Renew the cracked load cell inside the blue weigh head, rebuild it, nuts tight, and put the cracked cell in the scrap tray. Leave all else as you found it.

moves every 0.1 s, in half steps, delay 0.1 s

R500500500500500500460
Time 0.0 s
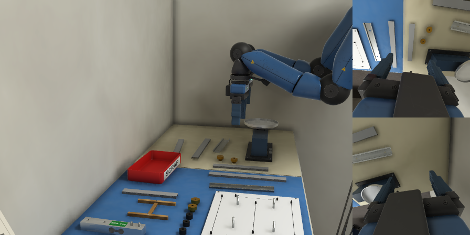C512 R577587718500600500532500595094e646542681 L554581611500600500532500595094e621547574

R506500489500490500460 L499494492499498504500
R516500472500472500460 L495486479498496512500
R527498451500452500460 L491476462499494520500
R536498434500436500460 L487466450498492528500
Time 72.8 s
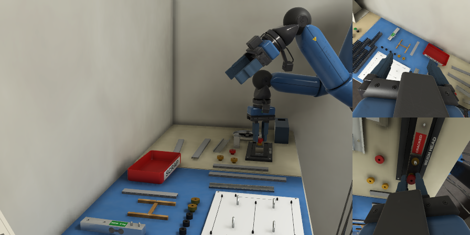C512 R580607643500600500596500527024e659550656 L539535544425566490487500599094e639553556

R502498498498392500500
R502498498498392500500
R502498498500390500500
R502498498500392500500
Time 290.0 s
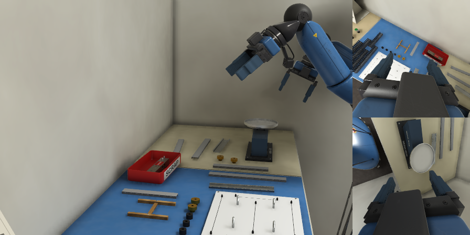C512 R615568668459591505412459523094e711548657 L539533544426566490487500599094e639550556

hold
hold
hold
hold
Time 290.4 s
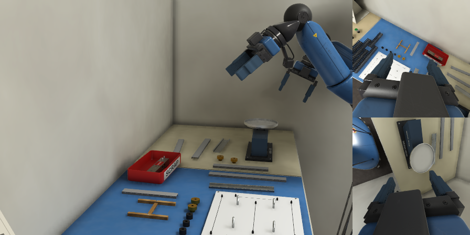C512 R615568668459591505412459523094e711548657 L539533544426566490487500599094e639550556

done
